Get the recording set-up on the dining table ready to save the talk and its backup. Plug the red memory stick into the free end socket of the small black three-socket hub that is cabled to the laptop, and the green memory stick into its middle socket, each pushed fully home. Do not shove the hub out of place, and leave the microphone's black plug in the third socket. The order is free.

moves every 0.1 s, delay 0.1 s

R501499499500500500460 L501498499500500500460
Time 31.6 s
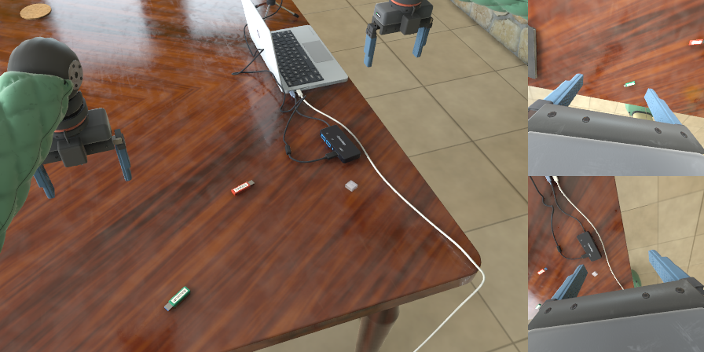C547 R566656481500600500595500530110e682618431 L423648382500600500595500530110e416612257

R498502498501496500460 L505503498500495500460
R494507497503490501460 L510510496501488500460
R489513497504482502463 L515517493502480501460
R485516496505476503500 L519522491502472502468
R483517495506474504500 L521524492502467502500
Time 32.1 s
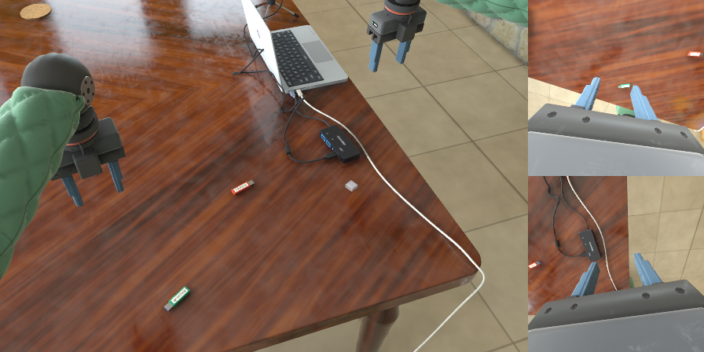C547 R562660480498600504588500547053e681620432 L427653380499600501587500549046e415615254

R483517495506472505500e494514502 L522525491502465502500e499505498
R485516496505473505500 L520523492502466502500e499504499
R485515496505473506500 L519521492502466502500e500501502
R484515495504473507500 L519522491502465502500
R484516494503472507500 L519522491501465503500
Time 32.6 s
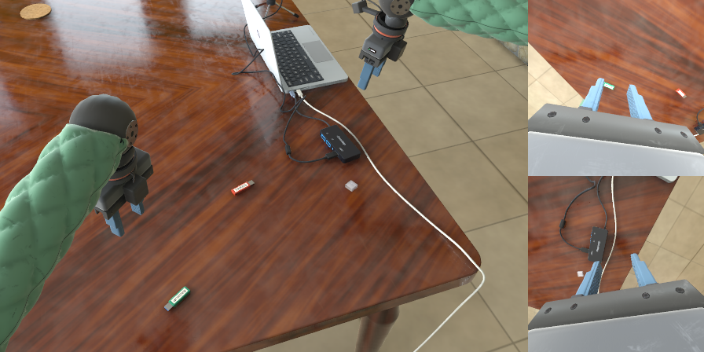C547 R553669478486599510556500583052e681626432 L437666376494600503543500590042e415619251

R484514494503472507500 L519522491501465503500e498508508
R485516494502473507500 L518522491500465503500e498506510
R486515494502473507500 L518522490500465502500e499502511
R486517493501472508500 L519522491500465503500e499498512
R487518493500473508500 L519523491499465503500e499498515
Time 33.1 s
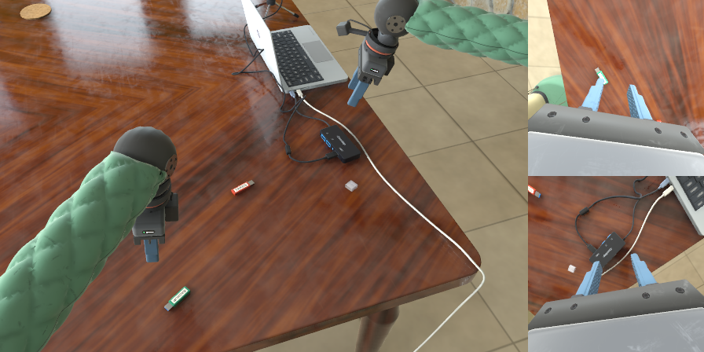C547 R545677475471596503510500600052e681637433 L446679372488599498481500598042e414622252

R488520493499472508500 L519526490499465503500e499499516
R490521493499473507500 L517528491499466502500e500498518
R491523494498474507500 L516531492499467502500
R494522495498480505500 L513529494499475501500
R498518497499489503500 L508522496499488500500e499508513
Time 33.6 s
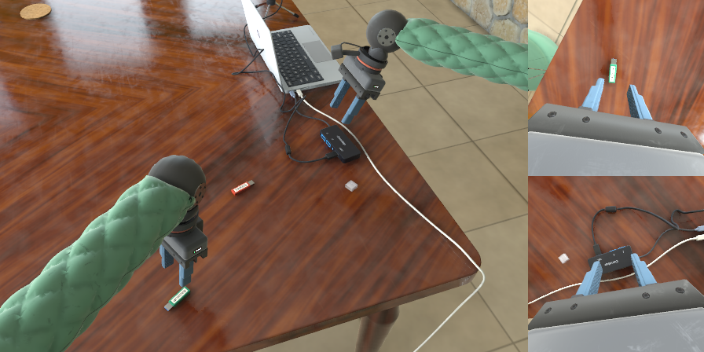C547 R539689472462591484463501593052e677650433 L455694367488599488429500570042e414622257

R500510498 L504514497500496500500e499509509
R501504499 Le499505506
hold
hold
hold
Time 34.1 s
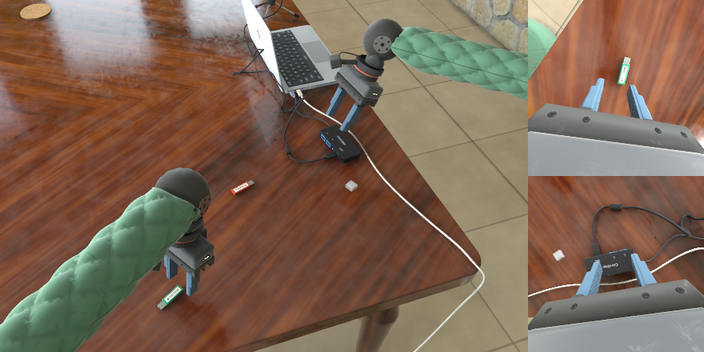C547 R538694472462590481457500590052e676654433 L456699366489599487424500566042e414625258

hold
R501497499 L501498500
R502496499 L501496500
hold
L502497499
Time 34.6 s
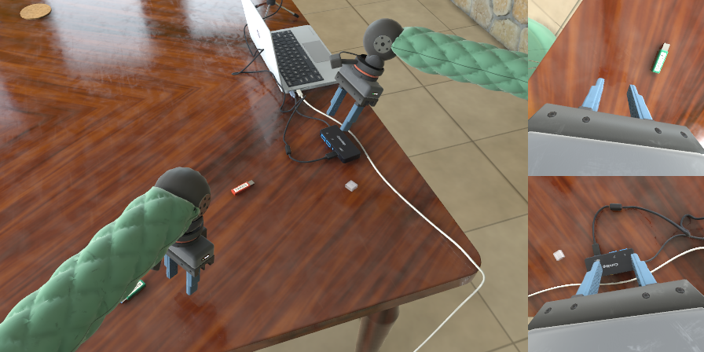C547 R539693472462590481457500590052e676654433 L456699367489599487425500566042e414625259

R501498499
hold
L499498500
L494499501
L488499502500501500500
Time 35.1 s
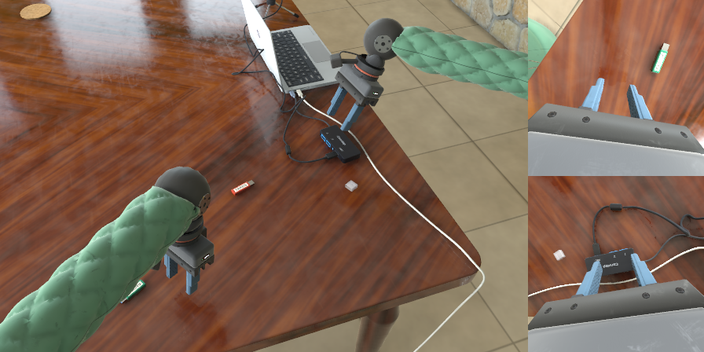C547 R539693472462590481457500590052e676654433 L455699367489599487425500566042e414625258

L481500502
L477500503500501501500
L473500504500501501500
L473500505500502500500
L472502505
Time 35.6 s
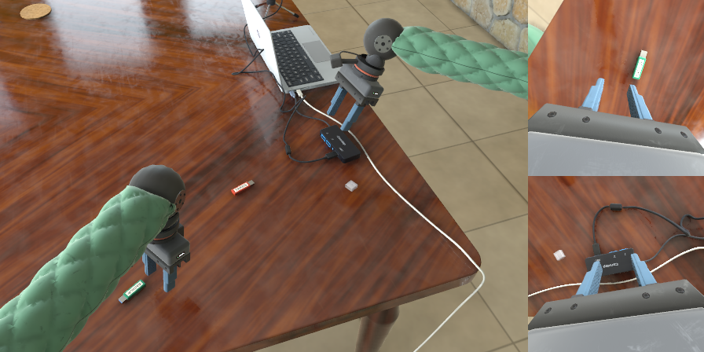C547 R539693472462590481457500590052e676654433 L444700369488598487426500567042e413627256

L474506504
L482512503500500501500
L490516501
L497515500
L500511499
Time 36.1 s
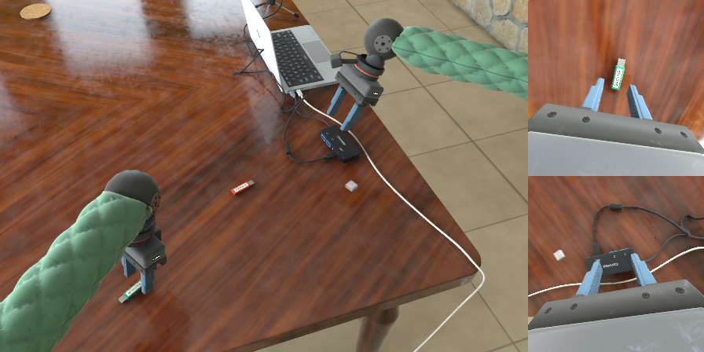C547 R538693472462590481457500590052e676654433 L434706371488598487426500568042e413628256

L502505500
hold
L501499500e500502508
Re493501501 L501498499500500500460e499503505
L501498499500500500460
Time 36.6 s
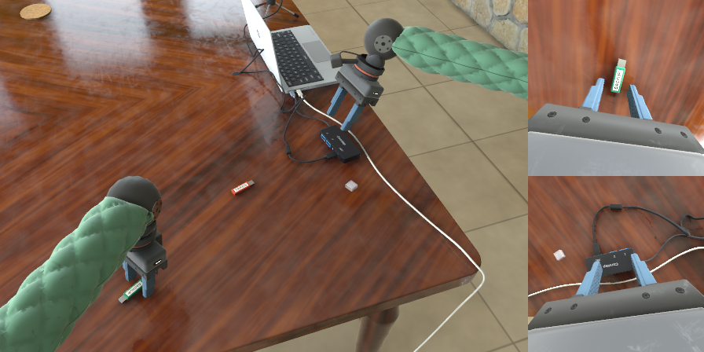C547 R539693472462590481457500590052e676654433 L434709371488598487426500568042e413629257

L501498499500500500460
L501499499500500500468
L501498500
hold
hold
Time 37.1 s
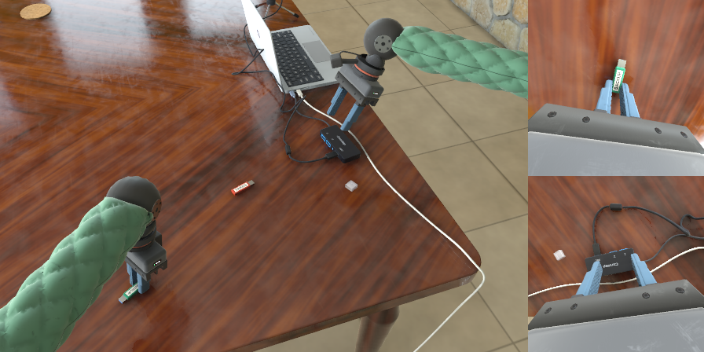C547 R539693472462590481457500590052e676653433 L434709371488598487426500568015e413630256

hold
R501500499 L502489499
R501501499 L503480501
R501502499 L508471507500503500500
R501502499 L515469515500508500500
R501503500 L524474525500520500500
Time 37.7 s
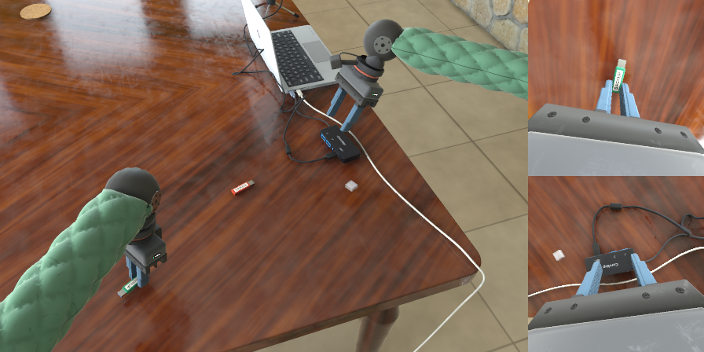C547 R538694472462590481457500590052e676654433 L435702372488598487427500569015e413629257

R501503500 L530483532500532500500e502484541
R501503500 L532491535500539500500e503482542
R501503499501500500500 L531495534500540500500
R501502498 L530497532500541500500
R501502498 L530498531501540500500
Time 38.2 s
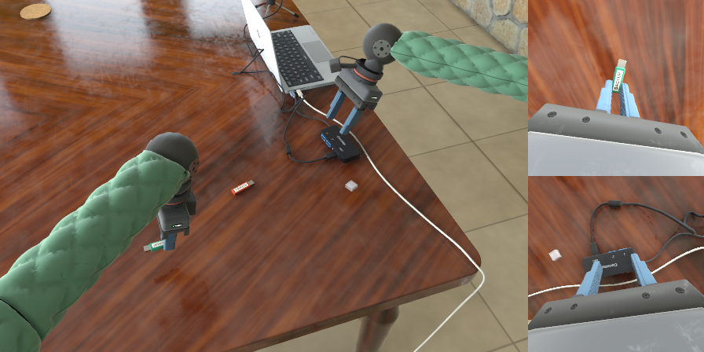C547 R538696472462591482457500590052e676655433 L449695388483598495474501596015e414622273

R501503499 L529498530501540500500e506493535
R501503500 L529498531500541500500e507491536
R501503500 L529498530500541500500e507493534
R501503499 L528499529500540500500e507496532
R501503499 L528498529501541500500e507498530
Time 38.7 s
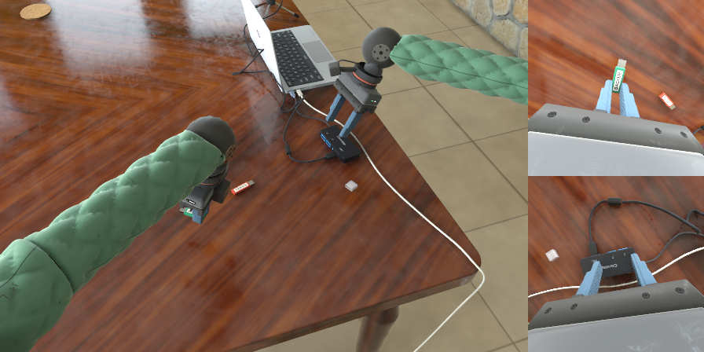C547 R538699472462591482457500590052e676656432 L464695404484598507544501590015e417618288

R501502499 L528497528500541499500e508499531
R501502499 L529498528500541500500e508500531
R501502499 L528499527500540500500e509501532
R501503499 L530499528501541500500e510502533
R501503500 L529497528501540500500e511501533
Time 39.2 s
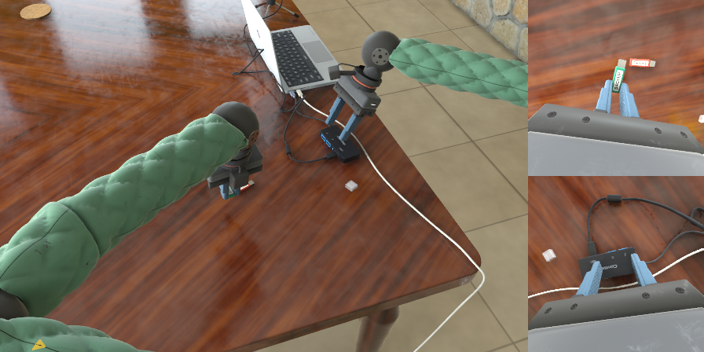C547 R538701472462591482457500590052e676657432 L478695419493599516593501537015e421616302

R501503499 L529498528500540500500e512503535
R501502499 L530498528500541500500e513505536
R501502499 L531498528500541500500e515506538
R501502500 L532498529501541500500e517507540
R502503500 L532498530501540500500e520508543
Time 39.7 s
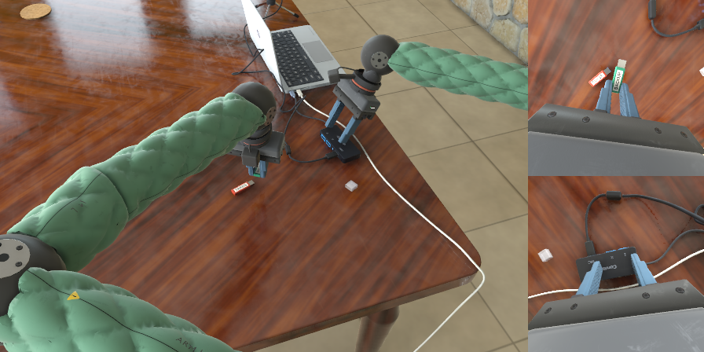C547 R538703472462591482457500590052e676658432 L493695433505599516594501466015e427616317

R501503499 L533498531501540500500e523510546
R501503499 L535499533500540500500e526511548
R501505499 L536500535500537500500e530511550
R501507499 L537504537501524500500
R501509499 L536510535
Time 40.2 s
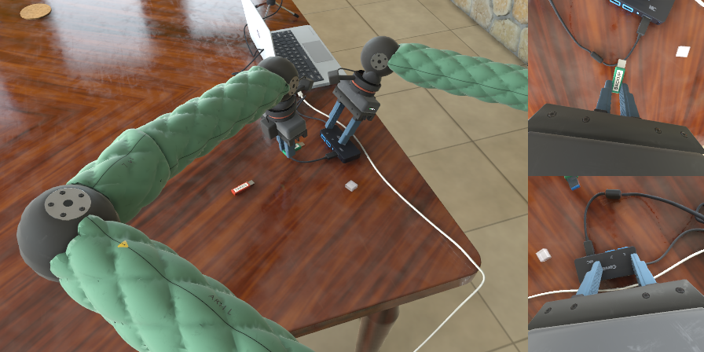C547 R538704472462591482457500590052e676658432 L510695450515598509550500413015e438619338

R501510499 L526520524
R501512499 L516526514e518517525
R501513499 L508524507e511514515
R500515498 L505516504
L504507501
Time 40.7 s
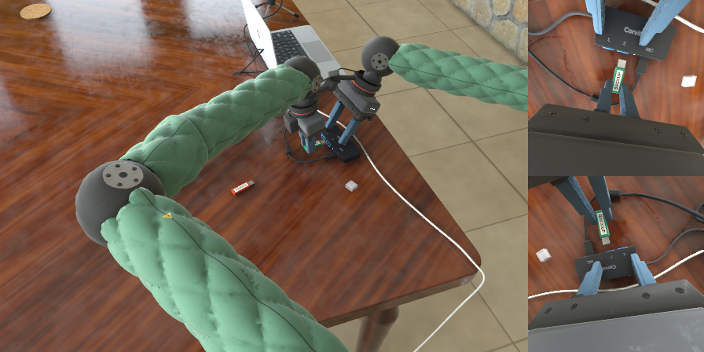C547 R538704472461590482457500590052e676659432 L522705462516598508543501410015e448625351

R501515499
hold
hold
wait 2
L500500499
hold
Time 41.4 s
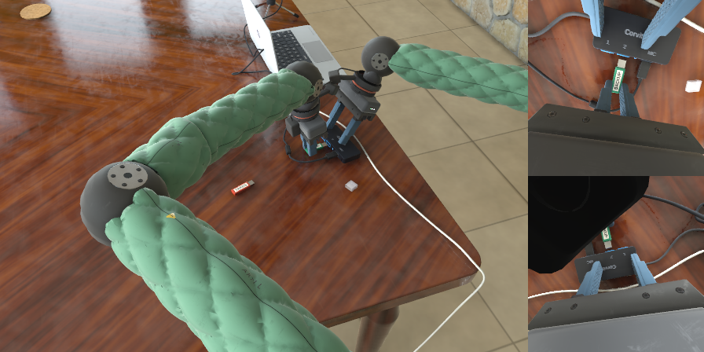C547 R538704472461590482457500590052e676659432 L523707462516598509543501410015e448626352

hold
hold
L502498501
L503498502499500500500
L503498502
L503499501
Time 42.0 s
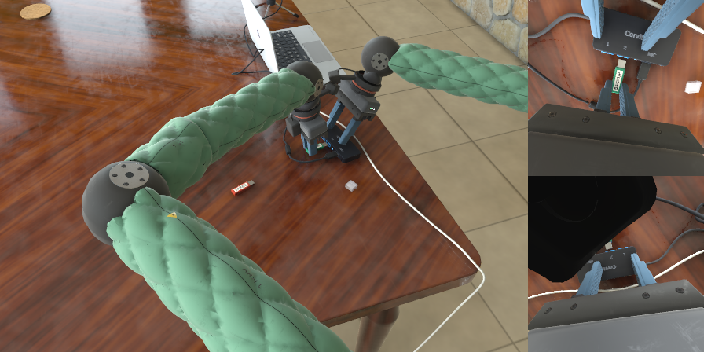C547 R538704472461590482457500590052e676659432 L523707462516598508543500410015e449626353

L503499501
L504499501
L504498502
L505498502
hold
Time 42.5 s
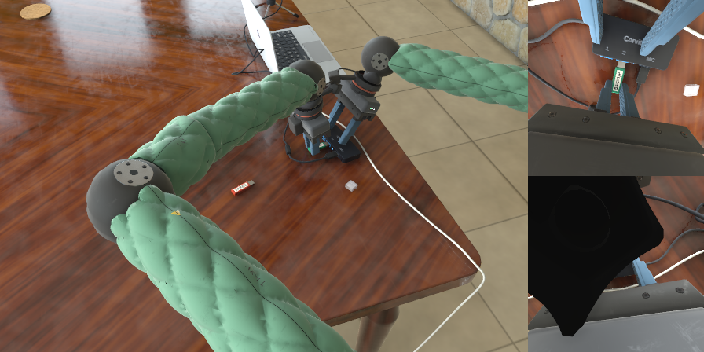C547 R538704472461590482457500590052e676659432 L524707463516598507543500410015e450626354

hold
hold
L504498502
L507498503
L508498504
L508499504
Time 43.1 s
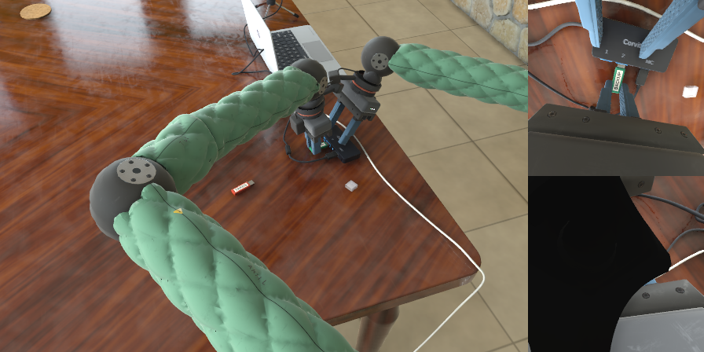C547 R538704472461590482457500590052e676659432 L525707463515599507543500410015e451626355

L508499504
L508499503
hold
hold
L502499500
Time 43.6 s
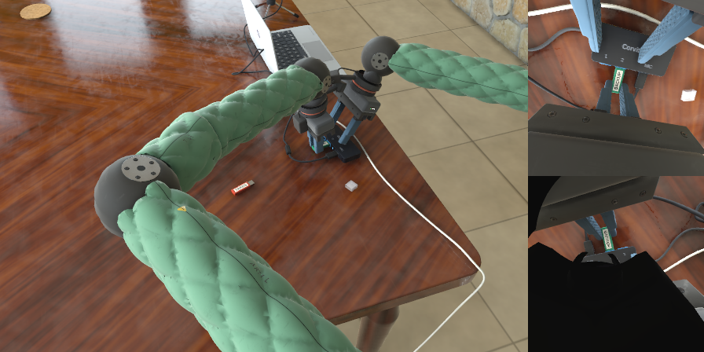C547 R539704472461590482457500590052e676659432 L527707464515599507543500410015e452626356

L499499498
hold
L499498498
R501515498
L499498499
L499498499500500501512
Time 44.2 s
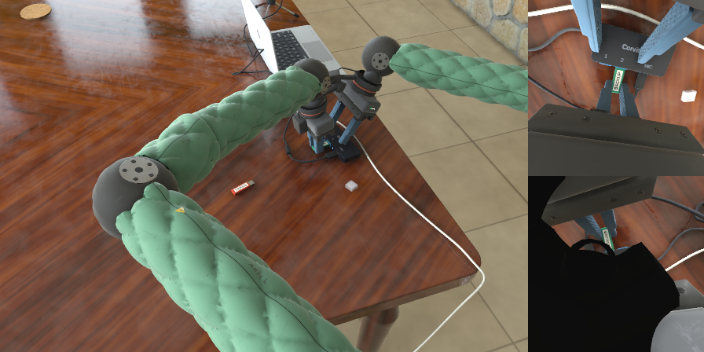C547 R539704472461590482457500590052e676659432 L527708464516598508543500410015e451627356

hold
hold
hold
L500497499
R500515497 L500490499e504497504
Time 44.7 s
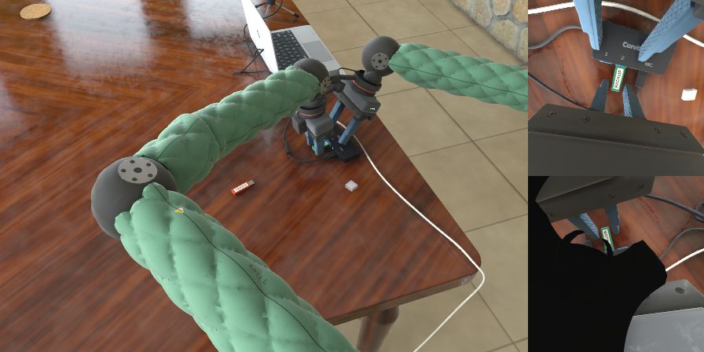C547 R539704472461590482457500590052e676659432 L526707464515598508543501410027e451626355

L497481497e501493500
L490471493e495490493
L481468487500499500500e489490486
L470471479499497500500e482490477
L461480471499496501515e477494470
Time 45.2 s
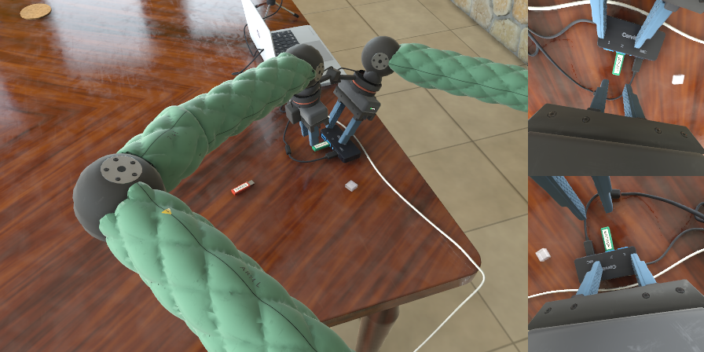C547 R539704472461590482457500590052e676659432 L521696460515599508544501410027e448621351

L455489468499495501500e474498465
L453495466499495501500e474502463
L454497466499495501500e476503463
L454498466499495501500e477504462
L454499466499495501500e479504462
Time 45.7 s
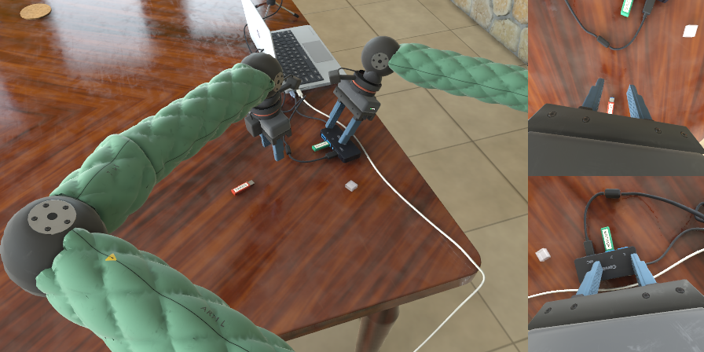C547 R539704472461590482457500590052e676659432 L497692444513599508552501414042e433618331

R501515498 L454502467499495501500e481506463
L461508471499496501500
L468514477499497501500
L482518485
L492517493
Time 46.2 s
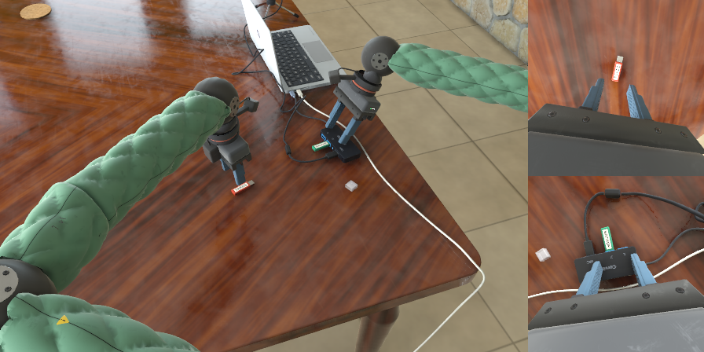C547 R539704472461590482457500590052e676659432 L477696430511599508558500418042e423621311

L499511498
hold
hold
R500515498
L500499500500499500500
hold
